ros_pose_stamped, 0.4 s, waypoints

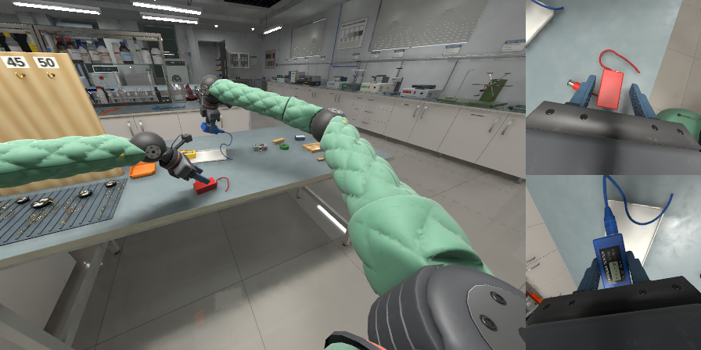R 1025 -304 165, 40 3 -91, -91 -2 -41, 45. L 738 -166 73, 15 -65 -75, -99 -7 -14, 61. Camera 140 -51 418, 72 -46 -52, -54 -84 0
right_pose: {position: {x: 1.0248, y: -0.3039, z: 0.1648}, orientation: {x: -0.702, y: 0.681, z: -0.136, w: 0.157}}
right_gripper: {position: 0.0447}
left_pose: {position: {x: 0.7382, y: -0.1662, z: 0.0726}, orientation: {x: 0.667, y: -0.654, z: 0.302, w: 0.190}}
left_gripper: {position: 0.0606}

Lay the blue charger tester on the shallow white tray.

right_pose: {position: {x: 1.0513, y: -0.2898, z: 0.1636}, orientation: {x: -0.857, y: 0.449, z: -0.237, w: 0.085}}
right_gripper: {position: 0.0345}
left_pose: {position: {x: 0.7382, y: -0.1665, z: 0.0725}, orientation: {x: 0.667, y: -0.654, z: 0.302, w: 0.190}}
